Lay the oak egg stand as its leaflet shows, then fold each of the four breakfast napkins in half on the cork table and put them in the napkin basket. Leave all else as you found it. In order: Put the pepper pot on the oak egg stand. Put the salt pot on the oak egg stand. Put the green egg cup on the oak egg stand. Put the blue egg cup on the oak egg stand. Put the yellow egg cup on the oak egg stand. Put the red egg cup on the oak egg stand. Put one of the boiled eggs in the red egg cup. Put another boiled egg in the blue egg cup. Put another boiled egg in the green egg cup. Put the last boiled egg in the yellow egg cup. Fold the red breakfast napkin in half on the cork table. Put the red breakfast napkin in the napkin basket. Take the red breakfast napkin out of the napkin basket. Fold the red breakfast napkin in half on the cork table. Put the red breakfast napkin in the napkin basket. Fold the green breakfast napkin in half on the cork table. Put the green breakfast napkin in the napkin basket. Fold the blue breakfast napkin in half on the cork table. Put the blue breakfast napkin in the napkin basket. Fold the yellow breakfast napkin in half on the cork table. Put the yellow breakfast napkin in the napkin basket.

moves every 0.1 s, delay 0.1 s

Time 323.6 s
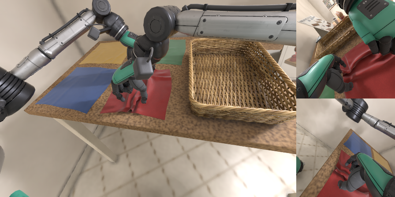C547 R476566313500600500403500523035t515512624i515581625m506544574r490540566l479539560e571521266 L485566351500600500403500523035t515488624i515419625m507456574r490460566l478461560e405536302 E522528

R500508500 L500508499
R500507500 L500507499
R500506499 L500505500
R500504499 L500504500
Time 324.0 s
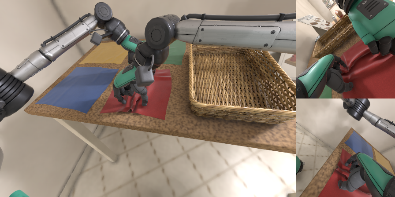C547 R476570313500600500403500523035t515512624i515581625m506544574r490540566l479539560e571523266 L485570350500600500403500523035t515488624i515419625m507456574r490460566l478461560e404536301 E522528

R500502500 L500503500
hold
hold
Li500499500
Ri500501500 Lt501500500
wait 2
Rt500503500i500497500 Lt501497500i500503500
Rt500505500i500495500 Lt500495500i500505500
hold
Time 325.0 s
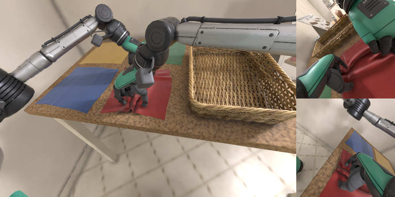C547 R476570313500600500403500523035t515513624i515581625m506544574r490540566l479539560e571523266 L485571351500600500403500523035t515487624i515419625m507456574r490460566l478461560e404537301 E522528

Ri500495500 Lt500495500i500505500
Rt500504500i500495500 Li500505500
Rt500504500i500495500 Lt500496500i500505500
Rt500504500i500495500 Lt500496500i500505500
Rt500505500i500495500 Lt500496500i500505500
Rt500505500i500495500 Lt500495500i500506500
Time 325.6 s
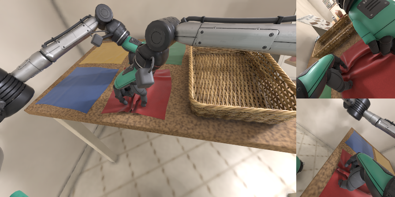C547 R476570313500600500403500523029t515516625i515576625m506544574r490540566l479539560e571523266 L485571351500600500403500523028t515483625i515424626m507456574r490460566l478461560e404537301 E522528

Rt500505500i500494500 Li500506500
Rt500506500i500494500 Lt500495500i500507500
Ri500493500 Lt500495500i500507500
Rt500506499i501492499 Lt500495500i500508500
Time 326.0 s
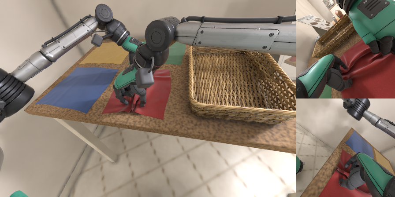C547 R476570313500600500403500523024t515520625i514574626m507544574r490540566l479539560e571523266 L485571351500600500403500523022t515478625i514426626m507456574r490460566l478461560e404537301 E522528

Rt500506499i501491499 Lt500495500i501510499
Lt500495500i501511499
R501502500t500504500i500494500 Lt500495500i501511499
Ri500494500 Lt500495499i501509499
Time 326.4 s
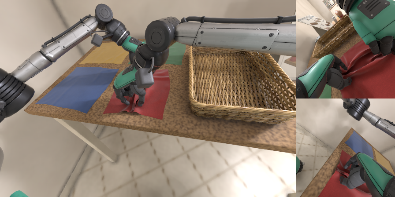C547 R475570313499600500403499523015t515526624i515568626m507544574r490540566l479539560e571523266 L485571351500600500403500523014t515473625i515432626m507456574r490460566l478461560e404537301 E522528

Rt500503500i501493499 Lt500494499i501508499
Rt500504500i501491499 Li501507500
Rt500504500 Li501507499
Lt500497500i501508499
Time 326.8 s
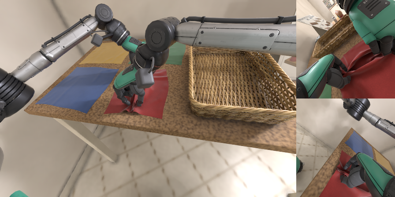C547 R475570313499600500403499523010t515530624i515565626m507544574r490540566l479539560e571523266 L485571351500600500403500523006t515468624i515438627m507456574r490460566l478461560e404537301 E522528

Rt500503500i501491499 Li501509499
Rt500504500 Lt500497500
Ri501491499 Lt500497500i502510498
Rt500504500i501491499 Lt500497501i502510498
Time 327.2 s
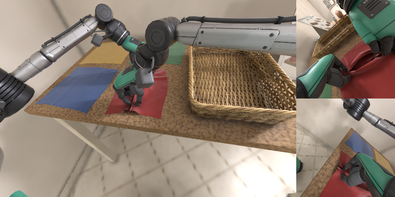C547 R475570313499600500403499523004t515534624i515562627m507544574r490540566l479539560e571523266 L485570351501600500403500523001t515465624i516442627m507456574r490460566l478461560e404537301 E522528

Rt500504500i502490499 Lt500497500
Rt500504500i502489498 Lt500495500i500503499
Rt500504500i502488497 Lt500494499
Rt499504500i501490497
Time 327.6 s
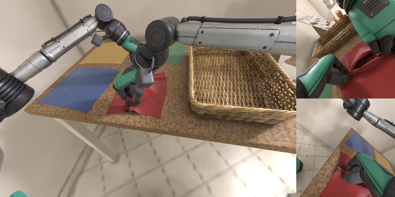C547 R475570313499600500403499523000t515538624i516556627m507544574r490540566l479539560e571523266 L485571351500600500403500523000t515463625i517447626m507456574r490460566l478461560e404537301 E522528

Rt500505500 Li501506498
Rt500506500i500498500 Lt501491497i502510497m500500499r500500498l501499498
Rt500505498i501493498l500500499 Lt501486495i502515495m500500497r500500497
Rt501509496i502487496m500500497r500500498l500500498 Ll501499497
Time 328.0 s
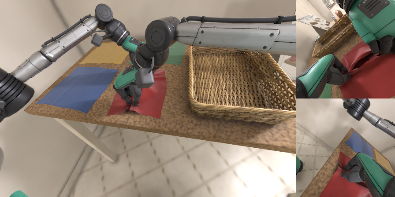C547 R476570313500600500403500523000t515540625i516555627m507544574r490540566l479539560e571523266 L485571351500600500403500523000t515463625i517448626m507456573r490460565l479461559e404537301 E522528

Rt501513495i503483494r500500497l501500497 Lm500500497r500500497
Rm500500497 Lm500500497r500500497l501500498
Rm500500497r500500497l501501497 Lm500500497l500500498
Rm500500497r500500497 Lm500500497r500500497l500500498
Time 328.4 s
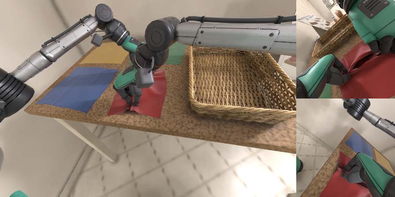C547 R476570313500600500403500523000t515540625i516554626m507544571r490540563l479539557e571523266 L485571351500600500403500523000t515463625i516448626m507456569r490460561l479460556e404537301 E522528

Rm500500497l500500498 Lm500500497l500500498
Rm500500497r500500497l500500498 Lm500500497r500499497l500499498
Rm500500497l500500498 Lm500500497l500499498
Rm500500497r500501497l500501498 Lm500500497r500499498l500499498
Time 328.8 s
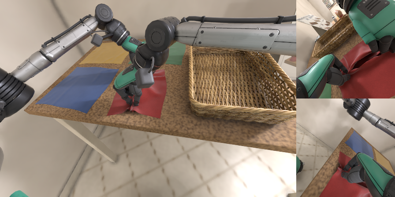C547 R476570313500600500403500523000t515540625i516554626m507544568r490540560l479540554e571523266 L485571351500600500403500523000t515463625i516448626m507456566r490460559l478460554e404537301 E522528

Rm500500497l500501498 Lm500499498r500499498l500499498
hold
Rm500501498r499501499l500501499 Lr500499499
Rl500501499 Lr500498499
Rr499501499
Rr500501499
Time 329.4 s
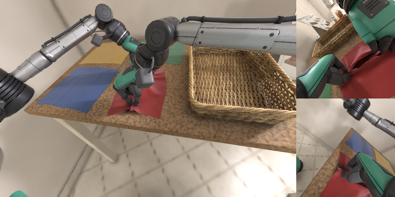C547 R476570313500600500403500523000t515540625i516554626m507545563r490542557l478542551e571523266 L485571351500600500403500523000t515462625i516448626m507455563r490457556l478458551e404537301 E522528

Rr500502499
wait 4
R501500501e500496499 L500499500
R501496500 L500495500
R500490500 L500490500
R500486500 L500486500
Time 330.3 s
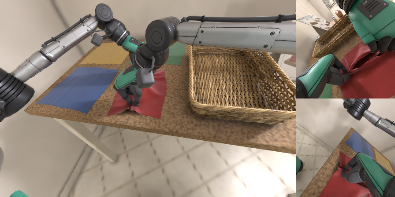C547 R476570313500600500403500523000t515540625i516554626m507545563r490543556l478542551e571522266 L485570351500600500403500523000t515462625i516448626m507455563r490457555l478458551e404537301 E522528

R500483500 L500483499
R500482500 L500481499
R499481500 L499480500
R498481500 L498480500
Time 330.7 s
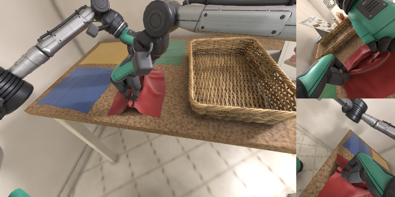C547 R476563314500600500403500523000t515540625i516554626m507545563r490543556l478542551e571520266 L485563351500600500403500523000t515462625i516448626m507455563r490457555l478458551e405535302 E522528

R497481500 L498481500
R496481500e494489500 L497481501
R495481501e493488500 L496481501
R495482501 L495481501
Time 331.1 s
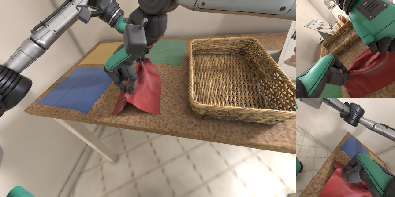C547 R475555314500600500403500523000t515540625i516554626m507545563r490543556l478542551e569516266 L484555351500600500403500523000t515462625i516448626m507455563r490457555l478458551e406532303 E522528

R496484500 L495484501
R497486500 L496486500
R497490501 L497490500
R498493501 L498492500
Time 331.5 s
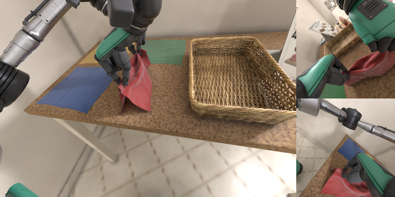C547 R473548314500600500403500523000t515540625i516554626m507545563r490543556l478542551e566513266 L482548351500600500403500523000t515462625i516448626m507455563r490457555l478458551e407530303 E522528

R499496500 L499496500
hold
hold
hold
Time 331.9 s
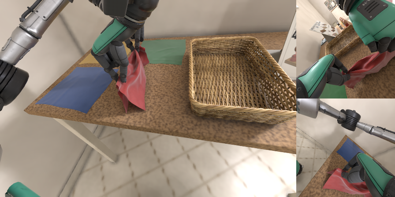C547 R472545314500600500403500523000t515540625i516554626m507545563r490543556l478542551e565512266 L481546351500600500403500523000t515462625i516448626m507455563r490457555l478458551e407529303 E522528

hold
hold
R500501500
hold
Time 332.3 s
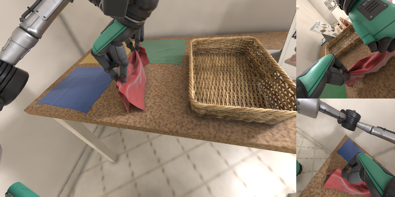C547 R472546314500600500403500523000t515540625i516554626m507545563r490543556l478542551e565512266 L481546351500600500403500523000t515462625i516448626m507455563r490457555l478458551e407529303 E522528

hold
hold
hold
hold
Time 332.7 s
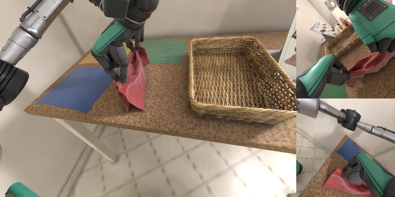C547 R472546314500600500403500523000t515540625i516554626m507545563r490543556l478542551e565512266 L481546351500600500403500523000t515462625i516448626m507455563r490457555l478458551e407529303 E522528

R496499500 L496499501e497496498
R492498501 L492498502
R488497501 L488496503
R485497502e487491500 L485497503
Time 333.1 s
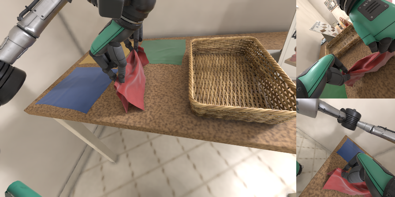C547 R471546314500600500403500523000t515540625i516554626m507545563r490543556l478542551e563512266 L479545352500600500403500523000t515462625i516448626m507455563r490457555l478458551e406528303 E522528

R482496503e482487500 L482496504
R479495504e478490501 L480496505
R479497503 L479497506
R482499502501500501500 L482498505
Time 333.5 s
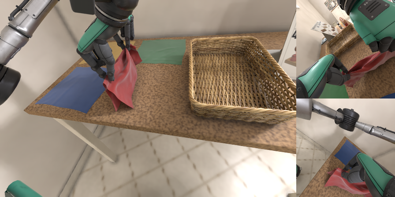C547 R463544316500600500403500523000t515540625i516554626m507545563r490543556l478542551e556508267 L472544354500600500403500523000t515462625i516448626m507455563r490457555l478458551e404528301 E522528

R495505500501500503500 L496505501501500503500
R509510498501500505500 L510511498501500506500
R518513496501500506500 L518514496501500506500
R519514496501500506500 L519513496501500505500
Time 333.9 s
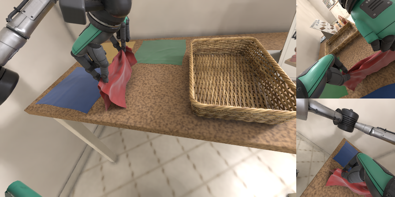C547 R460546316497600501403496523000t515540625i516554626m507545563r490543556l478542551e556510268 L470546355496600501403496523000t515462625i516448626m507455563r490457555l478458551e404528301 E522528

R517514496501500506500 L517513496501500505500
R517514495501500506500 L517513495502500506500
R518514495501500505500 L518514495502500506500
R518514496501500505500 L518514496501500505500
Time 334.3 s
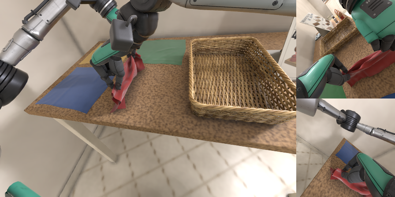C547 R468552314487599503403487522000t515540625i516554626m507545563r490543556l478542551e568516266 L477552353488599503403487522000t515462625i516448626m507455563r490457555l478458551e407529303 E522528

R517514496501500506500 L517514496501500505500
R517514496501500506500 L517514496502500506500
R517514496501500506500 L518514496502500507500e512497505
R518514496501500507500 L518513496502500507500
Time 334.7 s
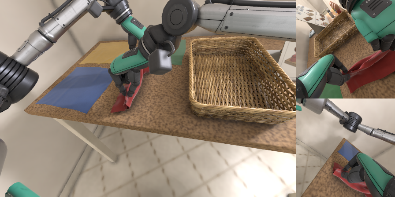C547 R475559313479598505405479522000t515540625i516554626m507545563r490543556l478542551e579523263 L484558351479598505405479522000t515462625i516448626m507455563r490457555l478458551e412530305 E522528

R518513495501500506500 L518512495501500506500
R518512495501500505500 L518512495501500504500
R516510496501500504500 L516510496501500503500
R513509497500500503500 L513508497501500503500
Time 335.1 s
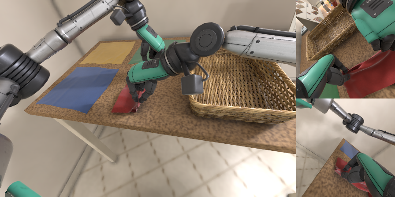C547 R482564311470595507407470522000t515540625i516554626m507545563r490543556l478542551e588532257 L492564350470595507407470522000t515462625i516448626m507455563r490457555l478458551e418530308 E522528

R510506498500500502500 L510506498501500502500
R507504498 L508504498501500502500
R504502499500500501500 L504502498
hold
